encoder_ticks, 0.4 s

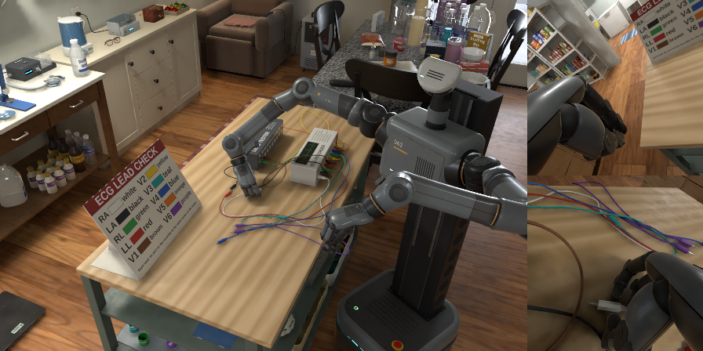R joints 69 93 -114 71 -22 70 81, 428 -476 -1, -32 4 -95, 42 90 -10, 11, tips 17 27 107, 26 65 109, 6 44 75, -13 40 67. L joints 81 80 -60 116 84 -54 30, 614 139 296, 17 -10 -98, -84 52 -19, 0, tips 16 -42 122, 24 -52 125, 6 -51 125, -13 -52 121. Torso joints 570. Base. Camera 1285 767 1129, -48 -67 -57, -81 59 0
2834,3106,749,2856,1796,2849,2972,11,17,27,107,26,65,109,6,44,75,-13,40,67,2967,2957,1364,3370,2999,1434,2394,0,16,-42,122,24,-52,125,6,-51,125,-13,-52,121,570,0,0,2048

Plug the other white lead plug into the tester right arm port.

2837,3105,748,2856,1790,2848,2978,3,17,32,107,25,60,109,6,44,74,-13,40,66,2967,2957,1364,3370,2999,1434,2394,0,17,-43,122,24,-50,125,6,-50,124,-13,-52,121,570,0,0,2048
